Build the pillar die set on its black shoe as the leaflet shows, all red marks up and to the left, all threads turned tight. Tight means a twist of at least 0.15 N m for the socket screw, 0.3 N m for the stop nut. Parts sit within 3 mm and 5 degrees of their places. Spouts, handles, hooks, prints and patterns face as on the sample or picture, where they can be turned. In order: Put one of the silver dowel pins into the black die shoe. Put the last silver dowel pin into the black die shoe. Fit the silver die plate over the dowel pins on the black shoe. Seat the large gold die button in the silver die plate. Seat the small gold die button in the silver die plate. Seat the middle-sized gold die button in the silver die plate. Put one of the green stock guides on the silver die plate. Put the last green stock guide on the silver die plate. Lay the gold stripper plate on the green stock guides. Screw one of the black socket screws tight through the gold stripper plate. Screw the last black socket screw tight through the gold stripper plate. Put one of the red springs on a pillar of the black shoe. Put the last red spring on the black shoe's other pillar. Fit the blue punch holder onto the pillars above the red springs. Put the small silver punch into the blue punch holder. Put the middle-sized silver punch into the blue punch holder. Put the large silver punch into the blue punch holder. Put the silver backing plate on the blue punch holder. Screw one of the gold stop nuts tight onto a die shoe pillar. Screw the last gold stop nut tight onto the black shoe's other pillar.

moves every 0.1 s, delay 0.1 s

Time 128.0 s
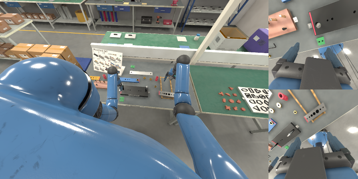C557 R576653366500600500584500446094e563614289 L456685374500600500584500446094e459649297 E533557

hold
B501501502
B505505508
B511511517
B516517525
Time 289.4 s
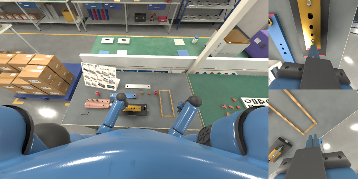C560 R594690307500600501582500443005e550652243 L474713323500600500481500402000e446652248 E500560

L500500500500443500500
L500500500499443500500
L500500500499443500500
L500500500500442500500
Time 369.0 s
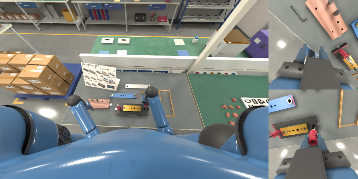C560 R525684321498600504600502496030e553652248 L404690306500600500582500558045e448652243 E500560

hold
R500505501499499500500
R500510501498499499500
R500512500498500499500
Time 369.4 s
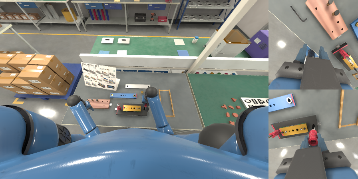C560 R525686321499600503600501497030e553652249 L404690306500600500582500558045e448652243 E500560

R500514500
R500513500498500500500
R500512500498500499500
R500512500
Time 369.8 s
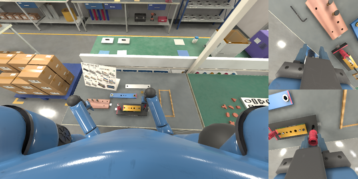C560 R525692321500600500600500497030e552652249 L404690306500600500582500558045e448652243 E500560

R500513500
R500517500
R500522500
R500524500
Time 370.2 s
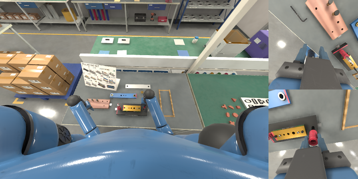C560 R525700322500600500600500497030e553652248 L404690306500600500582500558045e448652243 E500560

R500524500
R500524500
R500523500
R500519500
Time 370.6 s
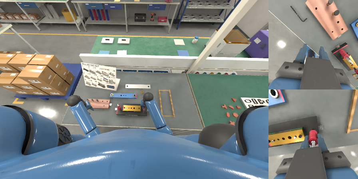C560 R525710321500600500600500497030e553652247 L404690306500600500582500558045e448652243 E500560

R500514500
R500509500
R500504500
R500501500
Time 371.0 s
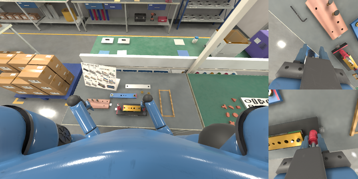C560 R525716321500600500600500497030e553652247 L404690306500600500582500558045e448652243 E500560

hold
hold
R500501500499500500514
R500500500
hold
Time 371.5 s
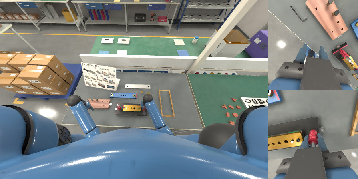C560 R525716322500600500600500497030e553652247 L404690306500600500582500558045e448652243 E500560

hold
hold
hold
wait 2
R500492500 L503495502501498501525
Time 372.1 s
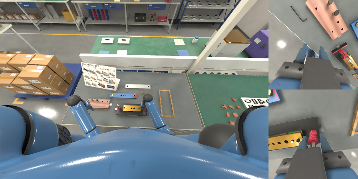C560 R525716321500600499600500497044e553652247 L404690306500600500582500558045e448652243 E500560

R500483500 L507490506502496501500
R500474500 L515490514504494502500
R500467500 L523494523505491502500
R500464500 L533500531506488501500
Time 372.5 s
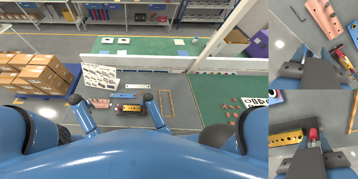C560 R525707321500600500600500497044e553652247 L409686311497600504577499564070e448652242 E500560

R501464500500500500500 L539506537507485499500
R503466501502502501500 L543510540506484498500
R507469502504504501500 L545512540504484496500
R518475504505506502500 L545514539503484495500
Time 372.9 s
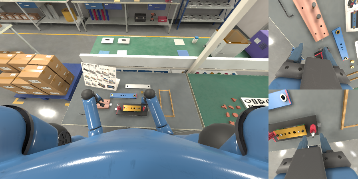C560 R526691322499600502600501495044e553652248 L426689327496599512561493579070e445652246 E500560

R530482506506507502500 L544515539502484495500
R543489507506509501500 L544517539501484496500
R553495507506511500500 L544519538500484496500
R559498504504512499500 L543522537499484496500
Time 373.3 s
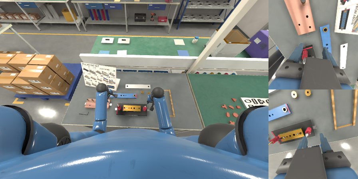C560 R538684324497599510599504485044e554652244 L443695342499599513542488590070e445651256 E500560

R560500499501513498500 L540525535498484496500
R558501492500513497500 L534527530496486497500
R557501484499512497500 L528528524495487498500
R556501476498512498500 L521528517495489499500
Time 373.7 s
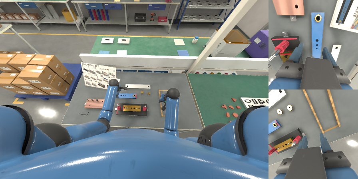C560 R563684324501599514594504467044e552652241 L460706357501600509520491598070e449648272 E500560

R554502471496513500500 L514528511495490500500
R548506470493512501500 L508524506496492500500
R540510473492510502500 L503518503497495500500
R526512482493507502500 L501509501
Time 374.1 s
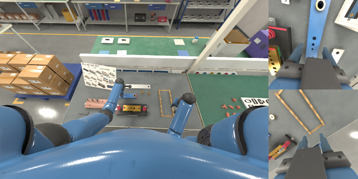C560 R587685312502600507586502450044e550652241 L467718363500600501504499600070e452643285 E500560

R513511491495505502500
R505507496 L499500500500500500500
hold
hold
